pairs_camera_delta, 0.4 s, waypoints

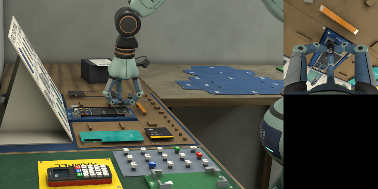R -64 27 1424, -9 93 36, 22 37 -90, 20, tips 0 -18 132, 15 9 132, -15 8 132. Base. Camera 435, 6 -96 -26

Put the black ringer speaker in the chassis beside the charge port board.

position x=+0 y=+5 z=+1 rotation rx=-0.3 ry=+0.5 rz=-0.2 grip=-15 thumb thumb_x=+0 thumb_y=+1 thumb_z=+0 index index_x=-2 index_y=-1 index_z=-1 middle middle_x=+2 middle_y=+0 middle_z=-1
